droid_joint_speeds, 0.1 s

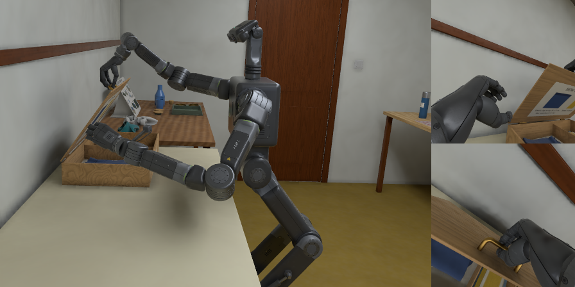R joints 95 34 -55 67 62 -97 24, 609 -270 1200, -11 0 -99, 99 1 -11, 2, tips 15 37 124, 21 54 126, 5 55 125, -13 57 121, -28 52 110. L joints 29 42 -26 97 129 -15 -33, 572 162 1073, 40 -87 -29, -73 -11 -68, 34, tips 15 -22 125, 21 -71 125, 4 -71 125, -13 -72 122, -27 -74 109. Torso joints 326. Base. Camera 274 1748 1447, -8 -97 -24, -100 7 5

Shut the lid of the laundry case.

[0.00, 0.00, 0.00, 0.00, 0.00, 0.00, 0.00, 1.00, 0.000, 0.000, 0.000, 0.000, 0.000, 0.000, 0.000, 0.000, 0.000, 0.000, 0.000, 0.000, 0.000, 0.000, 0.000, 0.12, 0.61, -0.36, 0.34, -0.22, 0.32, 0.31, 0.64, 0.000, 0.000, 0.000, 0.000, 0.000, 0.000, 0.000, 0.000, 0.000, 0.000, 0.000, 0.000, 0.000, 0.000, 0.000, 0.000, 0.000, 0.000, 0.00]
